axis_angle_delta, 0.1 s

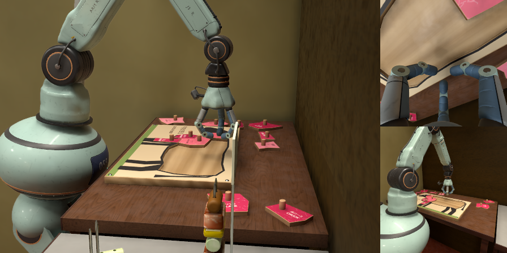R 419 -25 72, 1 0 -100, 91 42 0, 27, tips 0 -21 133, 19 11 132, -19 11 132. Base. Camera 524 -1312 424, -14 96 -24, 99 14 0

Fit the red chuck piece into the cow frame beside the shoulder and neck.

position: 2.8 -5.5 0.0; rotation: -0.65 0.49 -0.58 0.9; gripper: 2.8; thumb: 0.0 0.0 0.0; index: 0.0 0.0 0.0; middle: 0.0 0.0 0.0
